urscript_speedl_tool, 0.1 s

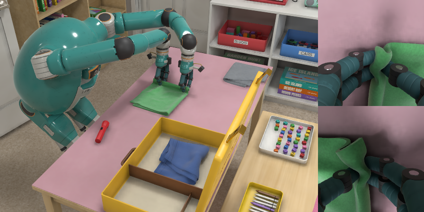R 1 957 1572, -3 100 -7, 47 8 88, 2, tips 0 -20 144, 12 -1 144, -12 -1 146. L 112 957 1507, -5 100 -7, -47 -8 -88, 1, tips 0 18 143, 12 2 144, -12 0 145. Base. Camera 978, -1 58 82, 100 1 0

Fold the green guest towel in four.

speedl(in_tool([0.007, -0.016, -0.057, -0.04, 0.03, 0.00]), a=5) # right
rq_move(255) # right
set_thumb([0.000, 0.000, 0.000]) # right
set_index([0.000, 0.000, 0.000]) # right
set_middle([0.000, 0.000, 0.000]) # right
speedl(in_tool([0.004, 0.013, -0.056, 0.00, 0.00, 0.00]), a=5) # left
rq_move(255) # left
set_thumb([0.000, 0.000, 0.000]) # left
set_index([0.000, 0.000, 0.000]) # left
set_middle([0.000, 0.000, 0.000]) # left
set_base([0.000, 0.000, 0.00])
